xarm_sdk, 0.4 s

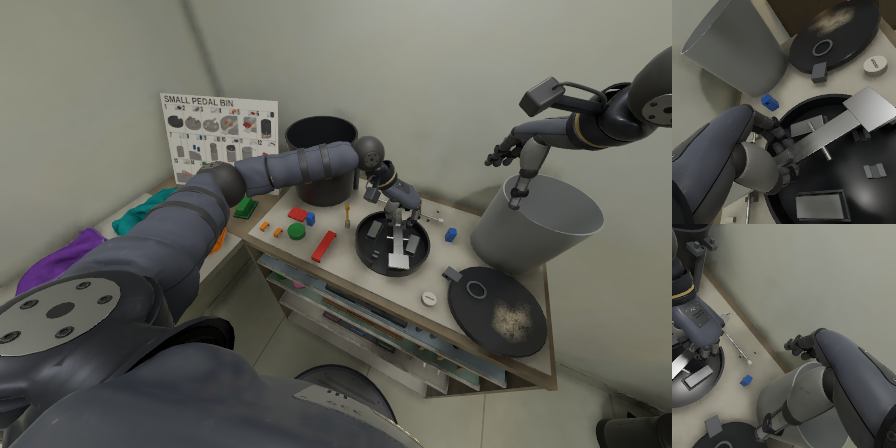R 536 -114 282, 0 0 -100, 96 30 0, 96, tips 15 -12 123, 21 106 124, 4 106 125, -13 107 122, -28 104 102. L 544 36 74, 0 -1 -100, -26 97 -1, 19, tips 15 -29 124, 24 -63 125, 7 -63 125, -10 -42 56, -22 -42 51. Base. Camera 120 31 546, 58 26 -77, 41 -91 0
right.set_servo_cartesian([536.2, -114.3, 281.8, 179.9, -0.1, 107.2])
right.set_gripper_position(850)
right.move_thumb(15.0, -12.0, 123.1)
right.move_index(21.1, 105.6, 124.2)
right.move_middle(4.0, 106.3, 125.3)
right.move_ring(-12.5, 106.7, 121.6)
right.move_little(-28.1, 104.4, 102.2)
left.set_servo_cartesian([544.5, 35.8, 74.0, -179.4, -0.4, -165.1])
left.set_gripper_position(166)
left.move_thumb(15.2, -29.2, 124.5)
left.move_index(23.6, -63.1, 125.3)
left.move_middle(6.6, -62.8, 125.3)
left.move_ring(-10.4, -42.0, 56.1)
left.move_little(-21.9, -41.8, 51.1)
base.move(0.0, 0.0, 0.0)

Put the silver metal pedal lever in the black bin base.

right.set_servo_cartesian([535.8, -114.5, 282.0, 179.9, -0.1, 107.2])
left.set_servo_cartesian([508.9, 41.0, 66.4, -179.2, -0.7, -180.6])
left.set_gripper_position(36)
left.move_thumb(17.0, -49.7, 117.5)
left.move_index(22.3, -53.7, 122.5)
left.move_middle(5.5, -52.8, 121.5)
left.move_ring(-10.6, -42.1, 56.0)
left.move_little(-21.4, -41.9, 50.9)
base.move(-0.1, 0.0, 0.0)
